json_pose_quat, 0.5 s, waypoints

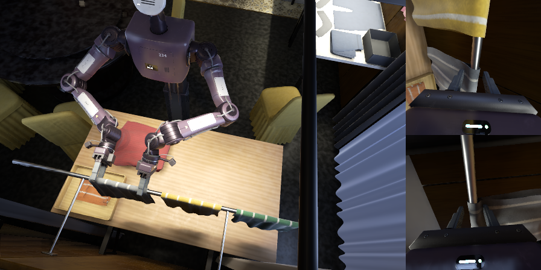R 717 -101 1302, 100 6 -3, -3 0 -100, 45. L 719 95 1301, 83 -9 -54, 55 0 84, 45. Base. Camera 907 342 2265, -45 -5 -89, -20 98 4
{"right": {"position": [0.717, -0.101, 1.302], "rotation": [0.508, -0.523, 0.492, -0.475], "gripper": 0.045}, "left": {"position": [0.719, 0.095, 1.301], "rotation": [0.365, 0.638, 0.604, 0.308], "gripper": 0.045}, "base": [0.000, 0.000, 0.000]}

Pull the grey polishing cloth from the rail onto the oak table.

{"right": {"position": [0.720, -0.101, 1.300]}, "left": {"position": [0.720, 0.094, 1.299]}}
